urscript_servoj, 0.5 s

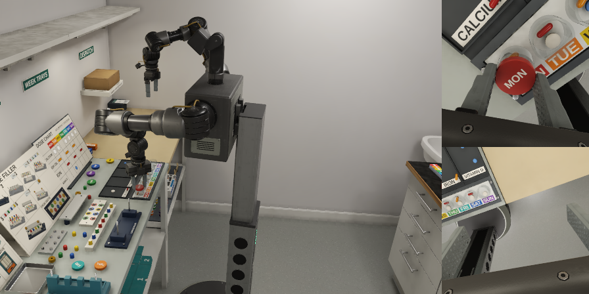R joints -34 136 29 103 -66 32 135, 484 -446 1287, 0 0 -100, 0 -100 0, 110. L joints 82 -6 -118 95 -64 -10 -38, 401 -8 954, 0 0 -100, -75 -66 0, 42. Torso joints 924. Base. Camera -251 1592 1932, 15 -90 -41, -98 -19 5
servoj([-0.6005, 2.3691, 0.5032, 1.8001, -1.1519, 0.5540, 2.3573]) # right
rq_move(0) # right
servoj([1.4398, -0.0973, -2.0570, 1.6648, -1.1096, -0.1740, -0.6661]) # left
rq_move(158) # left
set_torso([0.924])
set_base([0.000, 0.000, 0.0000])

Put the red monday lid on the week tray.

servoj([-0.6018, 2.3698, 0.5029, 1.7977, -1.1516, 0.5547, 2.3558]) # right
servoj([1.4277, -0.1014, -2.0649, 1.6470, -1.1026, -0.1796, -0.6775]) # left
rq_move(132) # left
set_base([0.000, 0.000, 0.0004])
